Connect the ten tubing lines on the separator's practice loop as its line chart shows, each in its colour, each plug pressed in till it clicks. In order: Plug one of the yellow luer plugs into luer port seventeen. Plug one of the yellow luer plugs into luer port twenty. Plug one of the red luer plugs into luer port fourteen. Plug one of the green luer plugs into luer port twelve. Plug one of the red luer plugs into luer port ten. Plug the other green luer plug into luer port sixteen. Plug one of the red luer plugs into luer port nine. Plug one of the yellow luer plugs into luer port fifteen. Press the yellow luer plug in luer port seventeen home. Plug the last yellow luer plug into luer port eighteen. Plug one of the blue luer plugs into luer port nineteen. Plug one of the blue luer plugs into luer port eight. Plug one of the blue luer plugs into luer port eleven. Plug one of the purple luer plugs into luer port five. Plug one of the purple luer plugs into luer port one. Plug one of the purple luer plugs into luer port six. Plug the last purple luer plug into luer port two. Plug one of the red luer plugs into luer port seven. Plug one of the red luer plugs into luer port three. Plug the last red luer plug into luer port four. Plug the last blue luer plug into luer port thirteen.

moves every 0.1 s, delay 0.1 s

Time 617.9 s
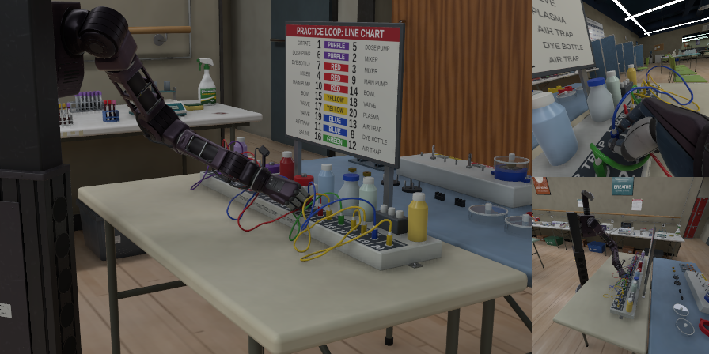C513 R525621682567564538558488419001t514529604i514547605m505538553r492536547l481535543e429576718

R499503501
hold
R500503500
hold
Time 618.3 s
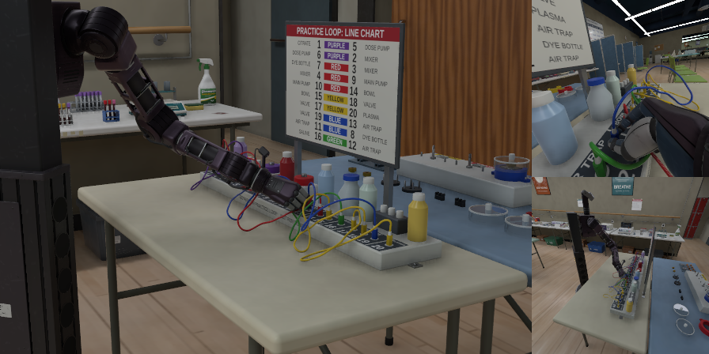C513 R525621682567564538558488419001t514529604i514548605m505538553r492536547l481535543e428576718

hold
R499502501
hold
hold
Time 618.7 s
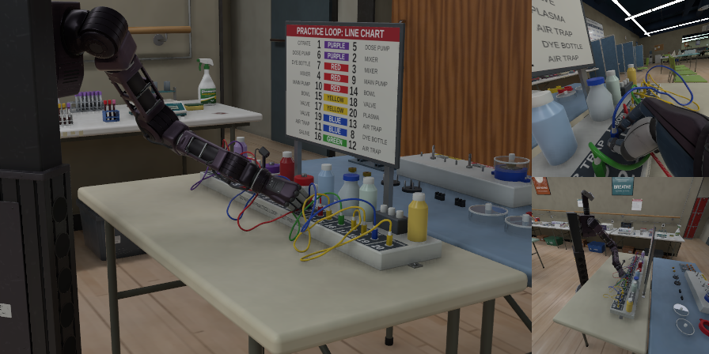C513 R525621682567564538558488419001t515529604i514548605m505538553r492536547l481535543e429576718

hold
R499502502499500500500t501525489i505473486
R498503502498500499500t501526488i505472485
R498503501497500499500t501527487
R498504501498500499500i505471484
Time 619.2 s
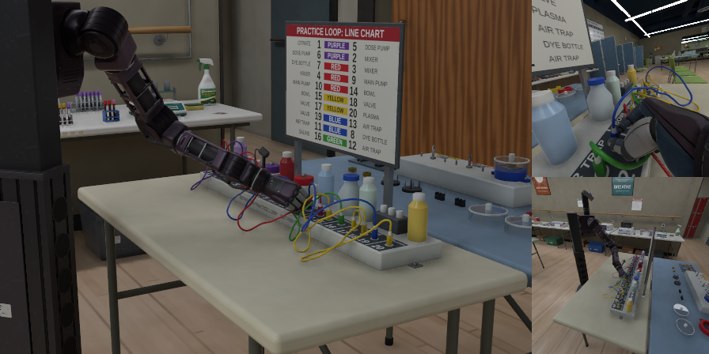C513 R525621682568564537557487419000t515530604i514547605m505538553r492536547l481535543e428577718

R499505502498499499500
R499506502498499499500
R499506502497500498500
R499506502497500498500
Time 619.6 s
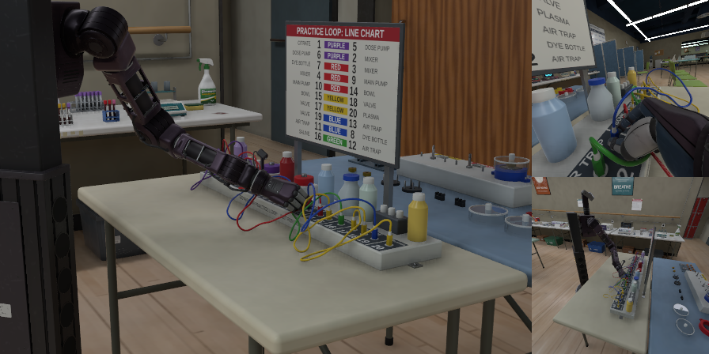C513 R525622682569563536557483420000t515530604i514548606m505538553r492536547l481535543e426578716

R498507502496500498500
R498507503496500498500
R498507503496500498500
R499507503497499498500
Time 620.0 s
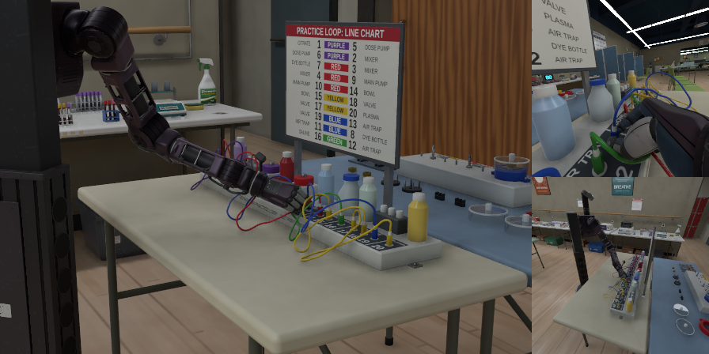C513 R524622682571562532556477420000t517531603i514548606m505538553r492536547l481535543e423581713

R499507503497499499500
R499507503
R499507503498500500500
hold
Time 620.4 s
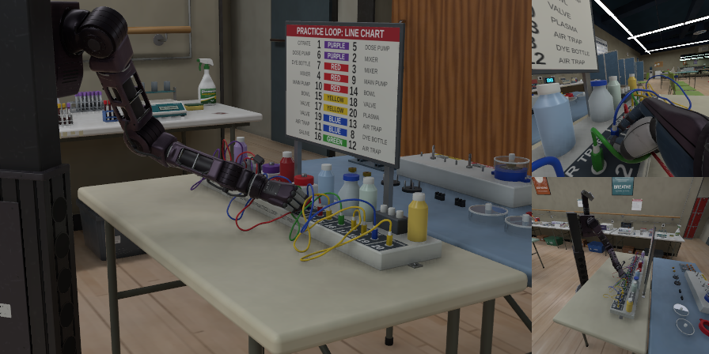C513 R524623683573561530556472422000t517531603i514549606m505538553r492536547l481535543e420583711

hold
hold
R500505503500499502500
R500504503499499503500e506494508
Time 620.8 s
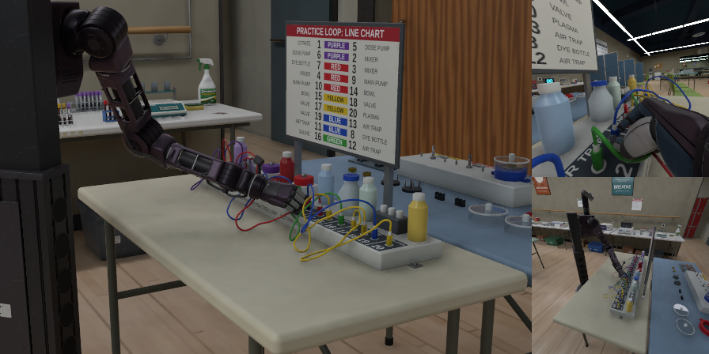C513 R524623683574561529555471422000t518532603i514549606m505538553r492536547l481535543e420584710

R501502503498500504500t499525488i506469483e510490513
R501502503497500506500
R501502503497500507500
R500502503497499507500
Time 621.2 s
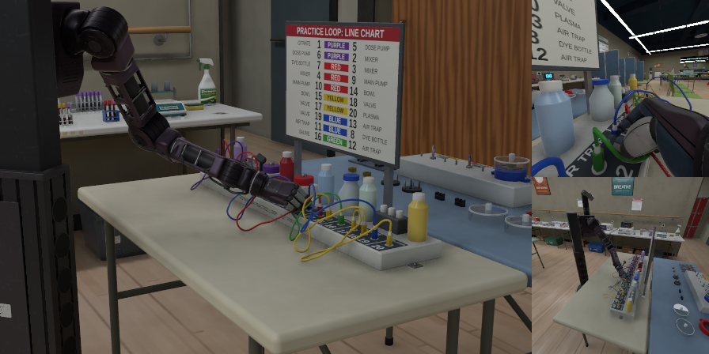C513 R525622683570566528557472423000t518532603i513549606m505538553r492536547l481535543e423580714

R500503503498499506500
R500504502
R499505502
R499506502500500501500
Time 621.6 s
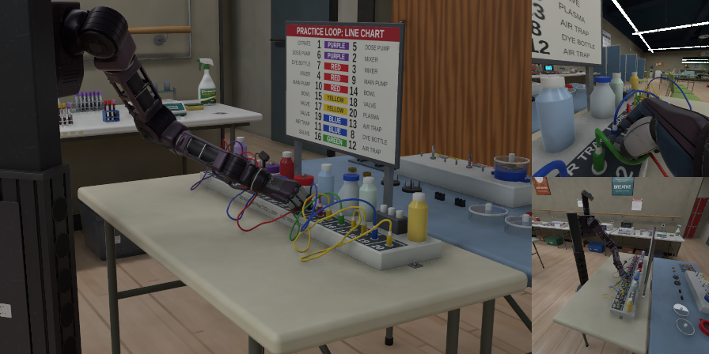C513 R525623683566570526559473424000t518532603i513549606m505538553r492536547l481535543e427576718

hold
R499505502
hold
hold
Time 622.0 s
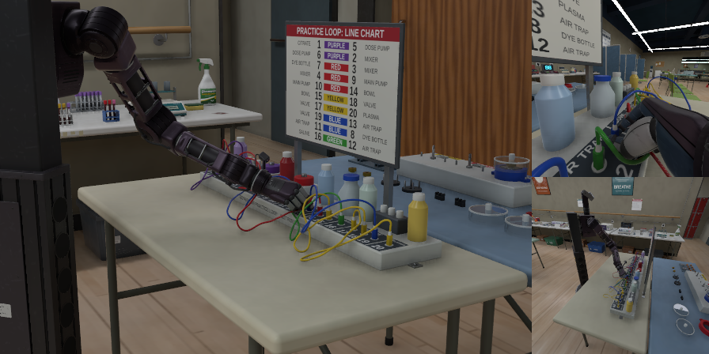C513 R525623683566570526559473423000t518532603i513549606m505538553r492536547l481535543e427576718

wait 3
R499502502t498521490i505472486l500500501
R499500502t496506497i502489495m500499504r500500502l501498502
R499500502t495488501i500509499m500497505r500498507l501499504
R498499502t495482501i499516499m500499505r500499505l500499504
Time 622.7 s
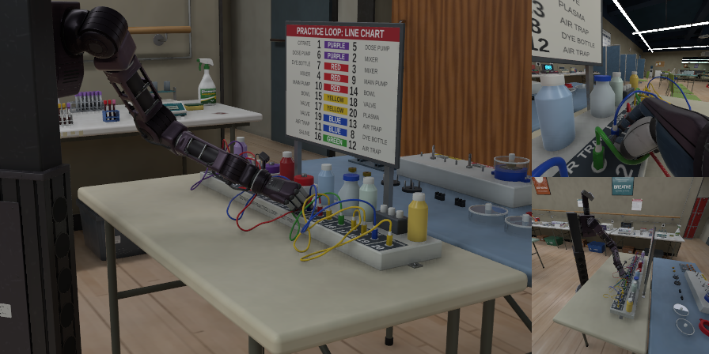C513 R525623683566571526559474423000t517531603i513549606m505537554r492536548l482535544e427576718

R496496500t496481501i499518499m500500503l500499503
R491490497t497482500i499515499m500500503r500500502l500500501
R482480493t497486500i500510499m500501506l500500501
R474468488m500501506r500500502l500500501e492485521
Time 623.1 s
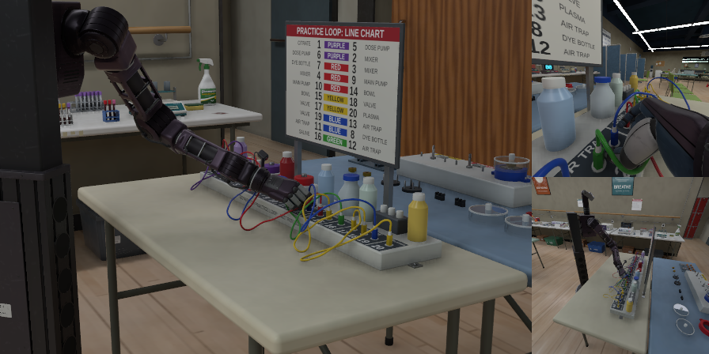C513 R523622683565571526559474424025t513513604i512566605m505536560r492534553l482533548e426575720

R466461484i500502501m500501502e497477526
R464459482t500499500i500497501m500500499r500500501l500500501e504471527
R462460482t501504500i500494501e511468524
R462461481t501507500e511473518
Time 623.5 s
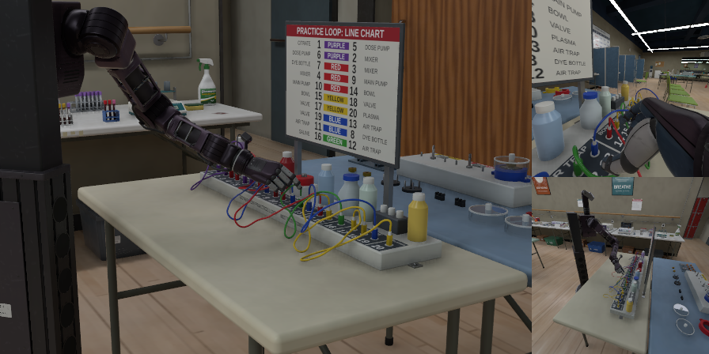C513 R512608677566571526559474424036t511506604i513571605m505537564r492534555l482533549e425567729

R463463480i500497500m500500499l501499501e506484510
R464464480e501495504
R469469482e500501500
R475476486e500503498
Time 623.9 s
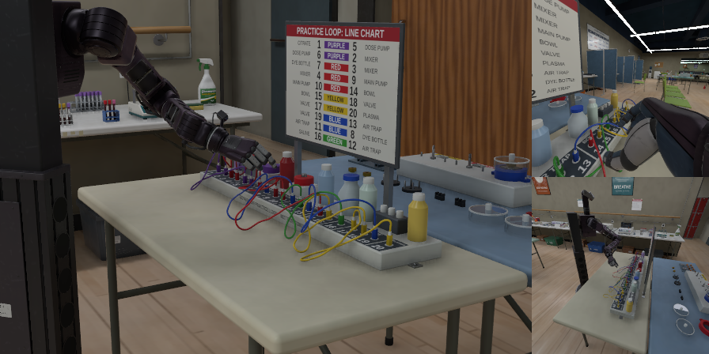C513 R498593670565571526559474424027t512512604i513566605m505537562r492534555l482533550e427560734

R484485491e501503497
R492493496
R497497499
hold
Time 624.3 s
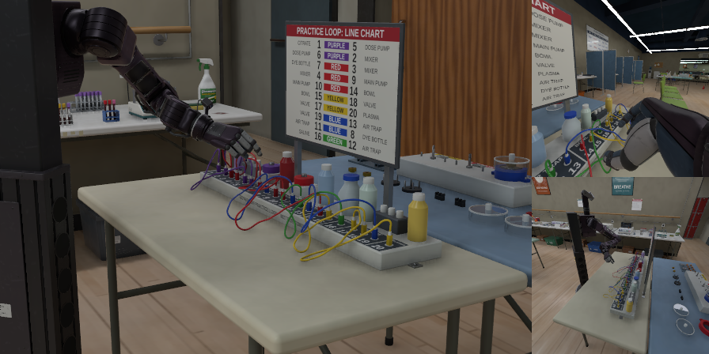C513 R490586666565571526559474424026t512512604i513566605m505537562r492534555l482533550e427561734

hold
R499500500
hold
hold
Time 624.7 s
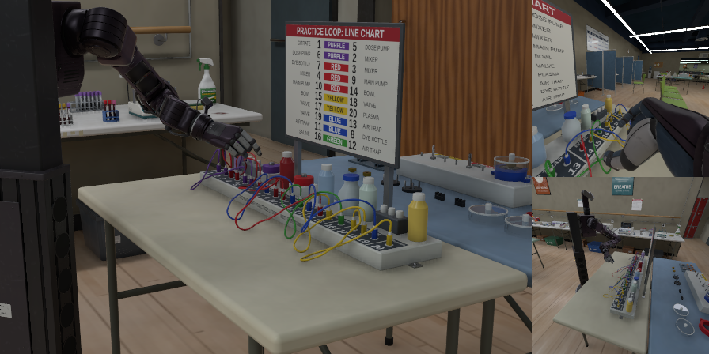C513 R490586666566571526559474424026t512512604i513566605m505537562r492534555l482533550e427561734

hold
hold
hold
hold
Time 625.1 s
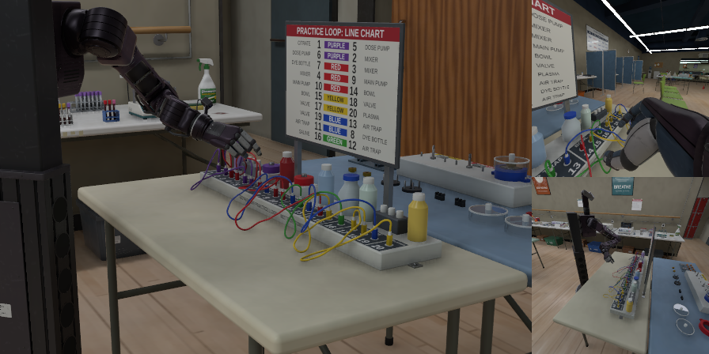C513 R490586666565571526559474424026t512512604i513566605m505537562r492534555l482533550e427561734

done
